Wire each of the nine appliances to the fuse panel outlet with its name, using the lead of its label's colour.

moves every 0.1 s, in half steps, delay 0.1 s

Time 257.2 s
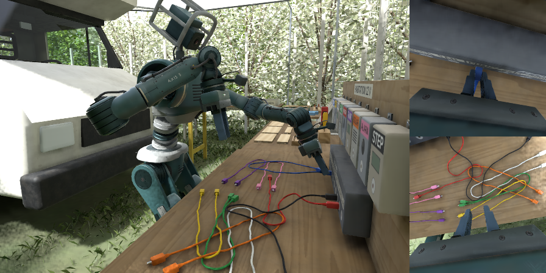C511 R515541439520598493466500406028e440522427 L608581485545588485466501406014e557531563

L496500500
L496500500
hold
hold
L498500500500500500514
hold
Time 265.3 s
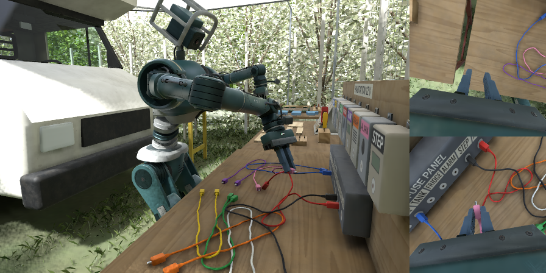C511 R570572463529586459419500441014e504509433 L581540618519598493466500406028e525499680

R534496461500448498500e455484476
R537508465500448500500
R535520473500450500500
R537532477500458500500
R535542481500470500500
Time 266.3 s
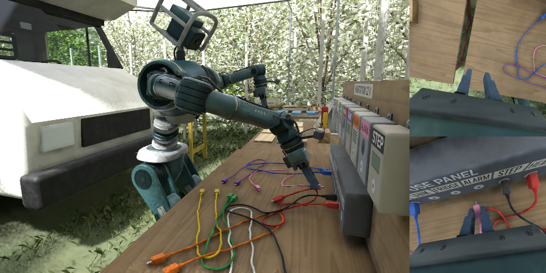C511 R585581451547587483465500406014e495510429 L581540618519598493466500406028e525499680

hold
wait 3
R504498492
R509494484
R511492482
R513492481
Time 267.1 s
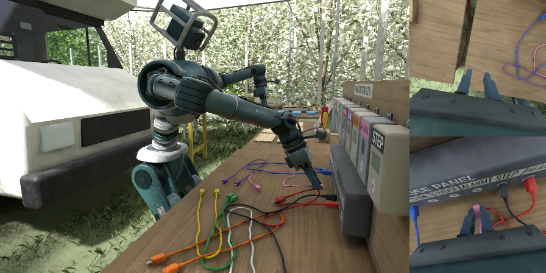C511 R587580448547587483466500406014e495510429 L581540618519598493466500406028e525499680

R515496483
R518500487e512496506
R516504491e516496507
R516504493
R514506495
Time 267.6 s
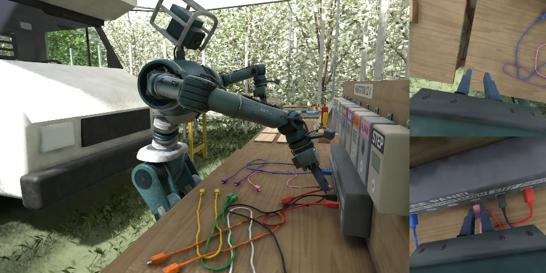C511 R590580445547587483466500406014e497509429 L581540618519598493466500406028e525499680

R512504496
hold
hold
R508500498
hold
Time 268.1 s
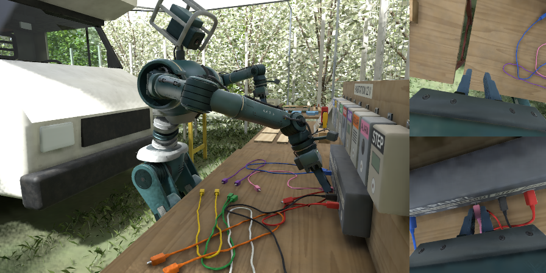C511 R592581445546587483466500406014e499510430 L580539618519598493466500406028e525499680

hold
hold
hold
R512502496498500494500
R518504493496500490500
R520504493496500488500
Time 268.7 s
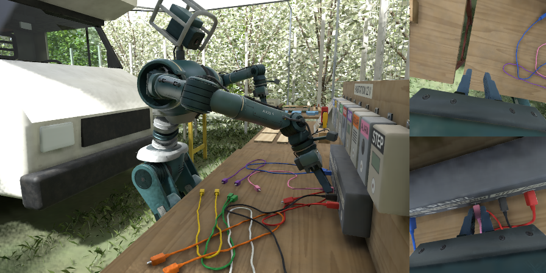C511 R592581445548586482465500406014e499510430 L580539618520598493466500406028e525499680

R522504491498500488500
R522504491500500494500
R520502491500500502500
R520502491502500508500
R520500491502500508500
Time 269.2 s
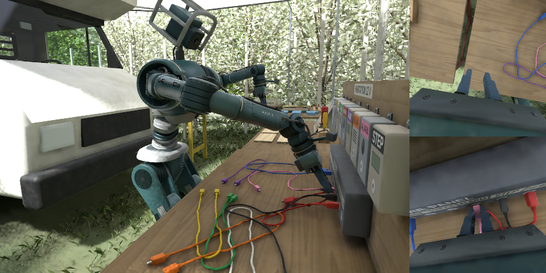C511 R593582444548586482465500406014e499511431 L580539618520598493466500406028e525499680

R516500493502498504500
hold
hold
hold
R518502493498500492500
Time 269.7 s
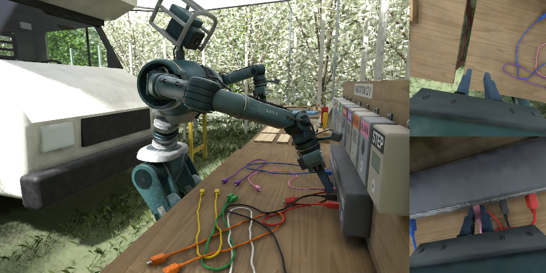C511 R593582444544588484466500406014e501510432 L580539618520598493466500406028e525499680

R520502491496500488500
R522502491498502494500
R522500491500502500500
hold
hold
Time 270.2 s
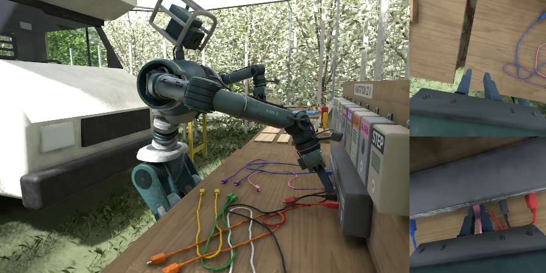C511 R593581444543589484465500406014e501510432 L580539618520598493466500406028e525499680

R508502496
R498502500
R496502502500500496500
hold
hold
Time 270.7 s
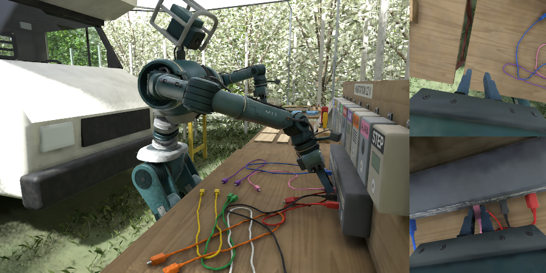C511 R593582444545588483466500406014e500510431 L581540618519598493466500406028e525499680

R498500502500500500514
Re502492500
R500500500
hold
R500502500
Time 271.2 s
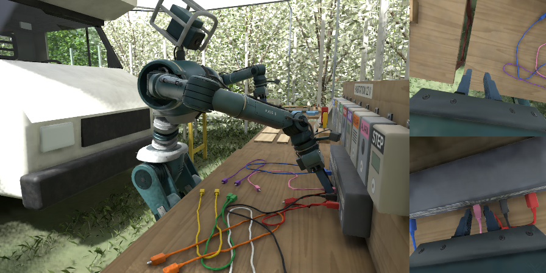C511 R593582444545588483465500406028e500509431 L581540618519598493466500406028e525499680

hold
hold
hold
R492490502
R480478507
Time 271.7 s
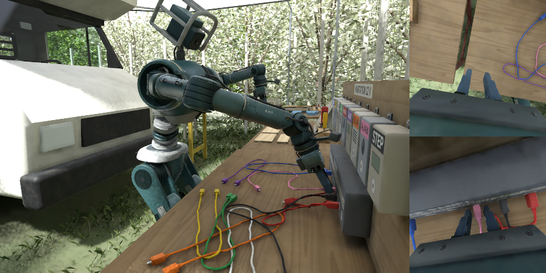C511 R593582444545588483465500406028e500509431 L581540618519598493466500406028e525499680

R466462511
R455452518
R453454518
R457462516
R468474511
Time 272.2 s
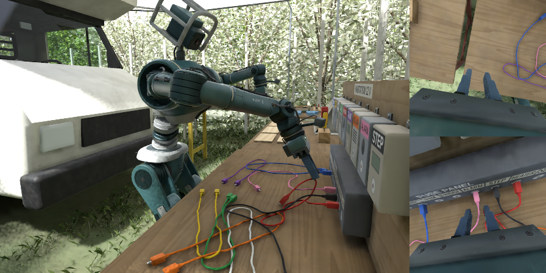C511 R582571448546587483465500406028e492505427 L581540618519598493466500406028e525499680

R480486507
R490494504
hold
hold
hold
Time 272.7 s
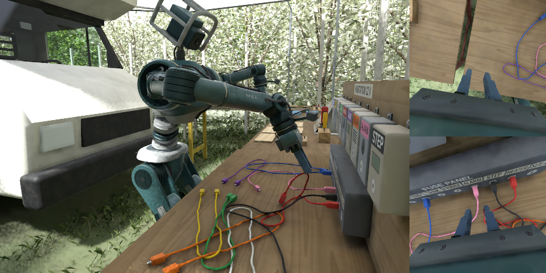C511 R578568450545587483465500406028e488504425 L581540618519598493466500406028e525499680

hold
R488492512500516500500
R475484525500534500500e516490503
R467480535500546500500e524486509
R466482539500552500500
R468484545500554502500
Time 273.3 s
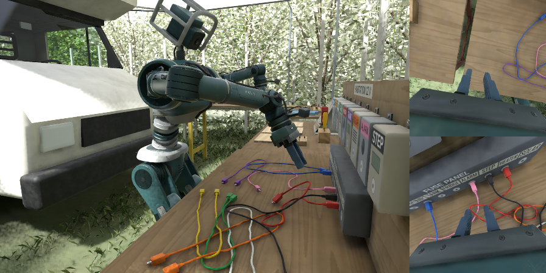C511 R573565455540587472442500419028e493502427 L581540618519598493466500406028e525499680

R470486547500554502500
R474488551500554500500
R478492553498552500500
R482498557498554500500e570504545
R486502557500554500500e568502549
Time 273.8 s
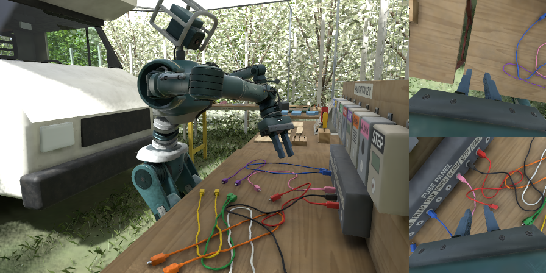C511 R566561467524587457412500452028e505502434 L581540618519598493466500406028e525499680

R492506556500554502500e564494554
R494514556500554502500e562484560 Le500500500
R494526552500554500500e552490556
R494538542500550500500e540512544
R495554526500532500500
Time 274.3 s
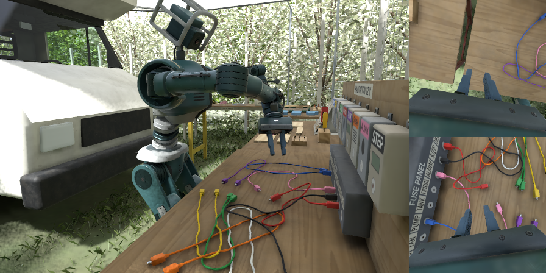C511 R563564483499587450400500501028e522501449 L581540618519598493466500406028e525499680

R494570512500514500500
R494576496
R495572486
R495556484500500500500
R498536488
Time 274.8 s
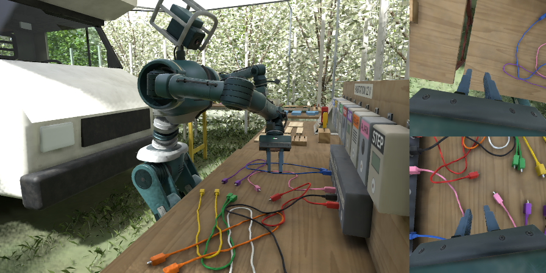C511 R562582485491586451401500517028e525511454 L581540618519598493466500406028e525499680

R500518494
hold
hold
hold
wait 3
R500494496500492498500
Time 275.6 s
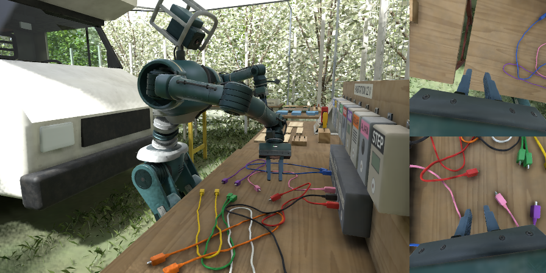C511 R562587483491586451401500517028e524514453 L581540618519598493466500406028e525499680

R500488492500480498500e491480484
R499482486500466500500e487472478
R497478482500456500500e481470473
R497478476500452500500
R495482472500452500500
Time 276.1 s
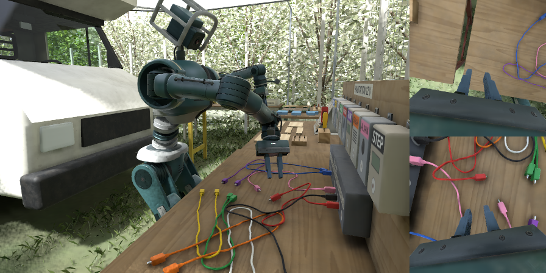C511 R561583480504587450400500493028e522509449 L581540618519598493466500406028e525499680

R495488472500452500500
R495492472500450500500
R495492472500452500500e452476462
R493496470500452500500e446480460
R495496470500452500500e440480458
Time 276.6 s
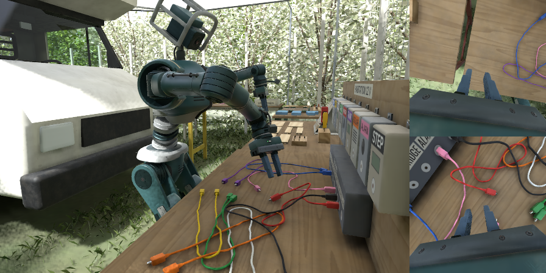C511 R560580473525587457414500449028e510502437 L581539618519598493466500406028e525499680

R493498472500452500500
R493500472500452500500
R493502472500450500500
R493500474500450498500
R491500474500452498500e419510473
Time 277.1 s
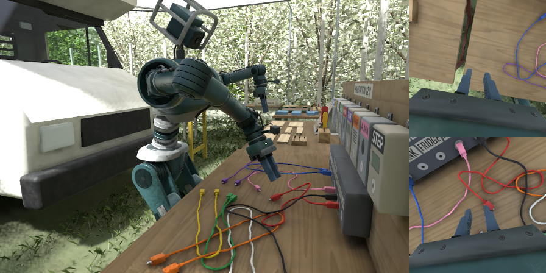C511 R558580465542587473446500416028e493499427 L581540618519598493466500406028e525498680

R491500474500456500500
R493500476500460500500
R495500482500470500500e456506492
R496502490500480500500e470512495
R498502494500490500500
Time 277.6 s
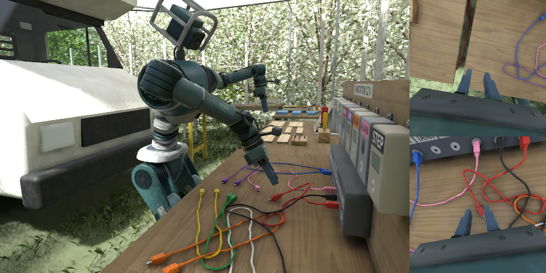C511 R556580459549587491482500402028e475501422 L581539618519598493466500406028e525499680

hold
hold
hold
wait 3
R502516500500488500500
R504534498500478500500
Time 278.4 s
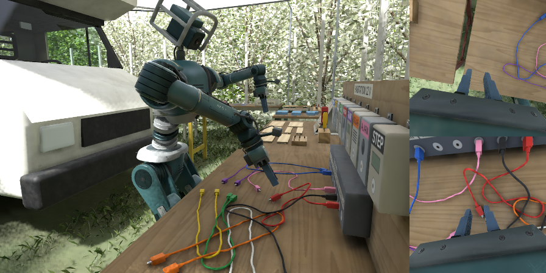C511 R556580458549587493486500401028e473501422 L581540618519598493466500406028e525499680

R502544498500474500500
R502544500500474500500
R502542500500482500500e504522502
R500536500
R498520498
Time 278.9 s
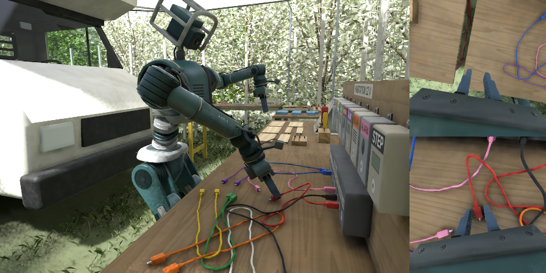C511 R557591458550587504507500400028e474505422 L581539618519598493466500406028e525499680

R500506500
hold
R500500500500500498472
hold
R500498500500500500500
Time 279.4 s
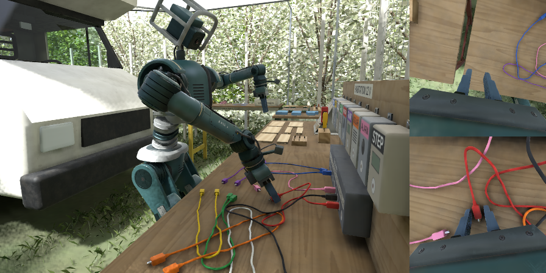C511 R557594458550587504508500400025e474507422 L581540618519598493466500406028e525499680

hold
hold
hold
R500488500500506500500
R500474502500512500500
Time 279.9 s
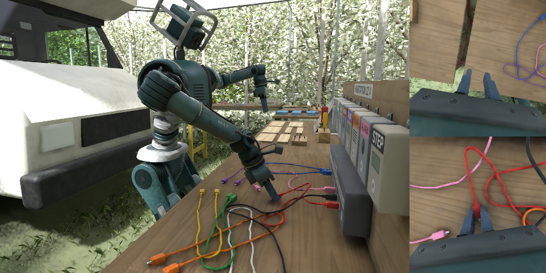C511 R557593458550587504507500400014e474507422 L581540618519598493466500406028e525499680

R502468506500526500500
R504470510500542500500
R505476518500548502500
R505482524500548502500
R507488528500548500500e563506516
